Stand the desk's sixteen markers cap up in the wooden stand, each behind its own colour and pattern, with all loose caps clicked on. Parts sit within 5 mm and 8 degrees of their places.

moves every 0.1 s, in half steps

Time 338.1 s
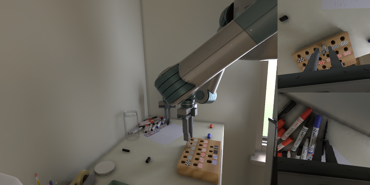C512 R549634566500600500598500479011e596565495 L556610451501600499567500574033e526524374

R501484491501500502504 L501482497
R499466483501498502500 L501464497
R497440467502488504500 L502432499502500499500
R497420447503474507500 L498408501503500497500
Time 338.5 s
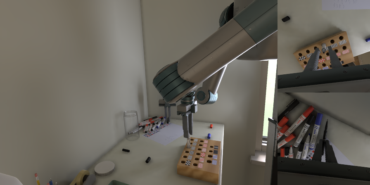C512 R548629563499600500598501482011e596565493 L556604451501600500567500574033e525523374

R498408423505448517500 L491404510509500490500
R500406402505424528500 L482414519513500479500
R504412386507402536500 L472434531520500470500e477466456
R504420377509390542500 L467448540526500463500
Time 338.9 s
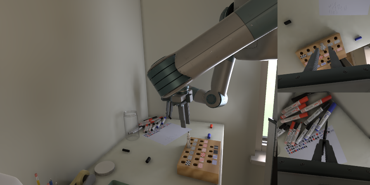C512 R548615549484599501597515521011e606568484 L553592455512599507566487574033e521517370

R506434371510384544500 L460456545530500459500
R506444367510382544500 L457460547531498456500
R508452364510380544500 L457460547531498456500
R509456363509380546500 L458458548531498456500
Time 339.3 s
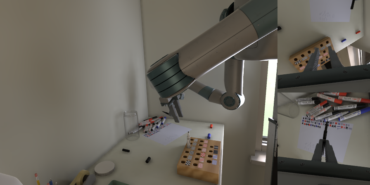C512 R549607529465593491561530573011e627570478 L547585462534591522560461570033e520516363

R510458361509378546500 L457458547531500456500
R515458357510376548500e612488533 L457456547531500456500
R517456351510372548500e598486547 L457458547531500456500
R521454350510370548500e581484557 L459458548530498459500
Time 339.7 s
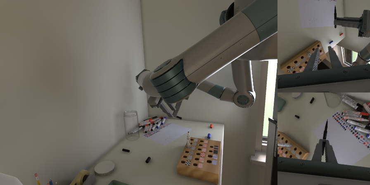C512 R551600508456585469496532595011e645569482 L540579469554576535548437562033e522519362

R522456358509376546500e560484566 L474472546528498464500
R524462372507388543500e541488565 L493490544522498471500
R520472404505416533500e522492552 L521516543
R515482437502446521500 L543536545507500491500
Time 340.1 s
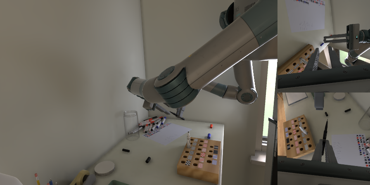C512 R553595489462578450440521577011e654567491 L538578476565562544536424554033e526524368

R510490467500472511500 L558550545
L564554542502500499500
L554548536
R501498497 L544538527
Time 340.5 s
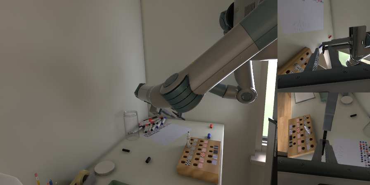C512 R554594487464577447433519572011e654566493 L547586483566561544536423553033e530530374

hold
L516510506
hold
hold
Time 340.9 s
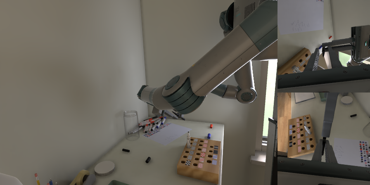C512 R554594487464577447433519572011e654566493 L550588485565561544536423553033e532531375

hold
L501498497500500500474
hold
hold
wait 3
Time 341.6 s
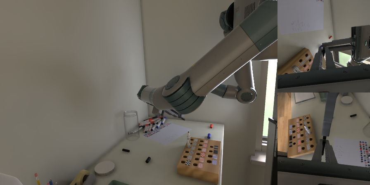C512 R554594487464577447433519572011e654566493 L550588484565561544536423554010e532531375

hold
hold
R501498497500500500535
hold
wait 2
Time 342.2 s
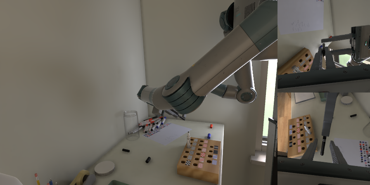C512 R554594487464577447433519572046e654566493 L550588485565561544536423554010e532531375

R506492504e503498516 L497496493
R510480513e514490542 L488492483501500502500
R513472536498512496500e518488553 L489490470499506507500
R512468564493532488500e514490542 L501490456498514516500
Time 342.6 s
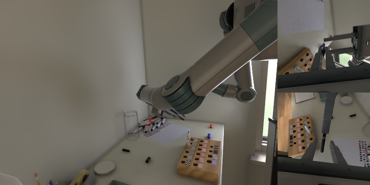C512 R555592489464577447434519573046e656565497 L548588483565562544537424553010e531531374

R504480596484560478500e499498513 L521496448496524526500
R493498622478586468500e481508486 L544502440493532535500
R483518638475606461500e461514469 L558508438493536540500
R479530646473618457500e441520464 L567510439493538544500
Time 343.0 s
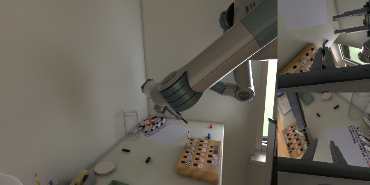C512 R554591506456578455469534589046e655566498 L553588475559573533556433549010e528527369

R476538647473622457500e427520461 L570512440493540544500
R473542642476626458500e413522459 L571510442493540544500
R473546635480626458500e399518456 L571510442493540544500
R472548629485626459500e388516456 L571510442493540544500
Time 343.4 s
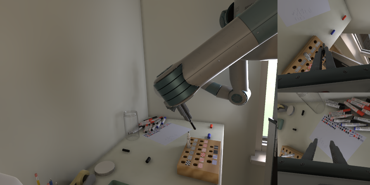C512 R550597528451583474537547581046e643569492 L563590466545587519579451537010e525522369

R473550625489626459500e374512460 L569510442493540544500
R474550622489626459500 L567508443491540545500
R477554620492622460500 L568508445491540545500
R482562621494614461500 L568506445491540545500
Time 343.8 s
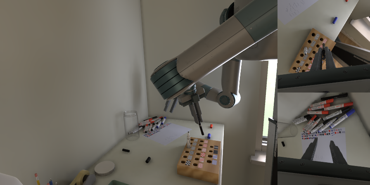C512 R546605548461592498586537535046e623570487 L574592457525596508594474520010e523520375

R486570621497606462500 L565512448492538543500
R490578619500596465500 L558520453492534538500
R492574608502580469500 L547530463495528530500e518508558
R494562587502562475500 L530536474495518519500
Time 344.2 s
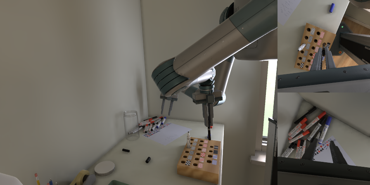C512 R544617566482598510597520484046e605568491 L583595450505600501600495502010e525520385

R497542560503542481500 L517534484498510512500
R499524533
R500508515
R502500504502504499500
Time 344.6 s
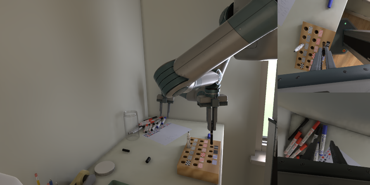C512 R543623574492599513594512467046e597565495 L585599448500600500600500497010e527522388

hold
hold
hold
R500506500500500500480 L502502499
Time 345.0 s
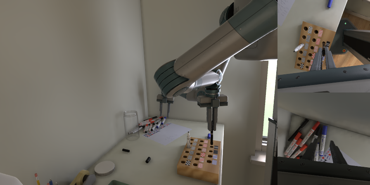C512 R543623574492599514593512466046e597565495 L585599448500600500600500497010e527522388

R501514502 L502506499
R499524503 L502512499
R500528504 L502518499
R499528503 L502524499
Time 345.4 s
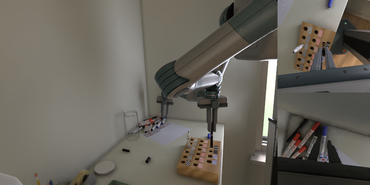C512 R543627575492599514593512466026e597565496 L585601448500600500600500497010e528522388

R499526503 L502530499
R499524503 L502542499
R499524503 L502552499
R501520502 L501554497
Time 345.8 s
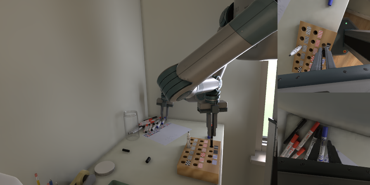C512 R542631575492599514593512466026e597565497 L585608449500600499600500497010e529525387

R500516500 L501548497
L501530497
hold
hold
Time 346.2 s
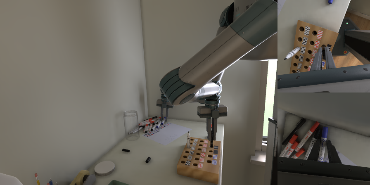C512 R542633575492599514593512466026e597565497 L585612449500600500600500497010e531528386

hold
R502498499 L502498499
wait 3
R501498497500500500486 L501498497500500500525
hold
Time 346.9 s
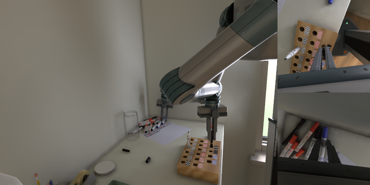C512 R542633576492599514593512466018e597565497 L585612449500600500600500497012e531528386

R501498497
hold
R501496497
R501486491 L502488499
R499472483 L502470499
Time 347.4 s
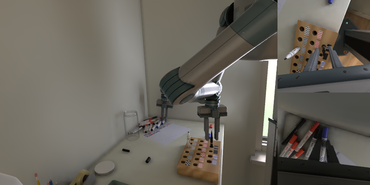C512 R542633575492599514593512466018e597565497 L585612449500600499600500497035e531528386

R492448466503494503500 L502438499
R483428451505486507500 L497406499502500499500
R468418429510466513500 L477386503502494495500
R453416416514446522500 L451382508502488490500
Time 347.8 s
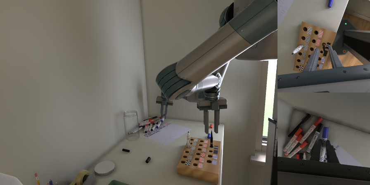C512 R540624569488598515595516472018e599566491 L584600449501600500600499498035e528523386

R441422401520426531500 L411390516504478483500e441422447
R433424394522416536500 L378400524506470478500e439418424
R431422388524410540500 L355406531508462473500
R429418384524408540500 L345408535510460472500
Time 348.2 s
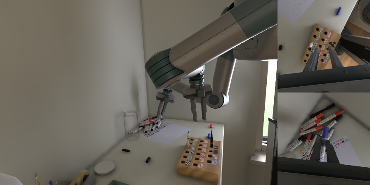C512 R530612554466593517594532514018e610569482 L568585452511599503599489511035e519511377

R429412384524406540500 L342408537512458471500
R430408382524406540500 L340408538512458471500
R432406381524406542500 L337408537512458471500
R433404378524404542500 L337408537511458469500
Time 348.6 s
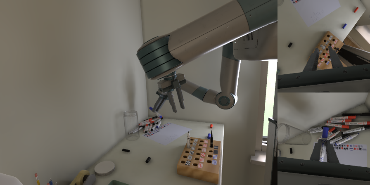C512 R521601539445583507572543555018e622570483 L547572457523597511592475529035e514502366

R436402375524404542500 L337408537511458469500
R437400372524402542500 L337408537512458471500
R436396364525396544500 L337406537510458472500e486456517
R435390356527390547500e474484609 L338406538510458472500e486454534
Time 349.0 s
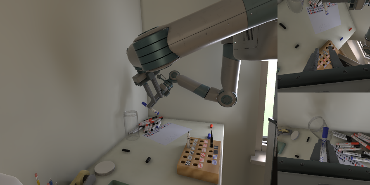C512 R509584518429568482518543589018e627570495 L518557464536590524576456549035e512497365

R435384347529384548500e444478613 L338406538510460472500e488452553
R436382345530382550500e411470614 L343410539510460472500e491452571
R443388355529388548500e390464603 L369432538510464476500
R452400371525398544500e379458588 L405462538507470482500
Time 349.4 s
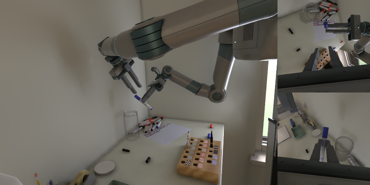C512 R498567494435556449454524586018e617566511 L493543470544582537556443560035e510489374

R466424404519422533500e398464561 L455502538504480490500
R480450437511448521500 L497534538502490495500
R492472466 L521550534
R498486486502488506500 L529548527
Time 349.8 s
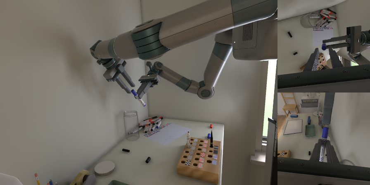C512 R494557482447553433425509566018e604562519 L488545477545579542548439563035e512490381

L522532517
hold
R501498497
hold
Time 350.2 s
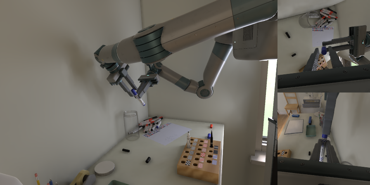C512 R493557482448552432424508564018e604561519 L490550479545579542548439564035e513493383

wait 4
L503498497
hold
hold
L503498497500500500476
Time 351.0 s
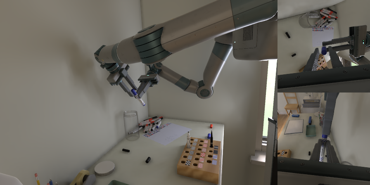C512 R493557482448552432424508564018e604561519 L490550479545579542548439564035e513493383

hold
hold
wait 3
R503496497500500500528
hold
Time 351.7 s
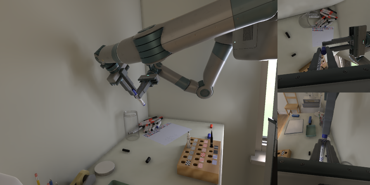C512 R493557482448552432424508564026e603561519 L490550479545579542548439564018e513493383

hold
hold
R505496502
R513488514500502500500
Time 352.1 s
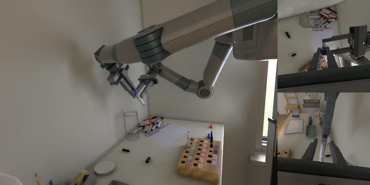C512 R494557482448552432424508564046e603561519 L490550479545579542548439564018e513493383

R524484531495508493500 L502494495
R535486552483520481500 L499486483501502502500
R542498569469536463500 L508482468502512506500
R542518578452554444500e537512491 L536486446504532514500
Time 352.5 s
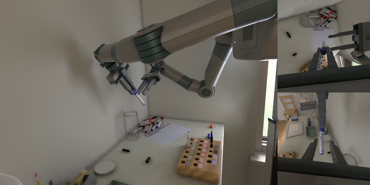C512 R498555489447552433431519570046e608561522 L490549478544579542549440563018e512493381

R539538581442568429500e537516475 L575496427505554522500
R537550582433576420500e533518466 L617510413506574530500
R535560587435582419500e533516464 L649522406506588534500
R533572597446588423500e532516463 L667532403507596536500
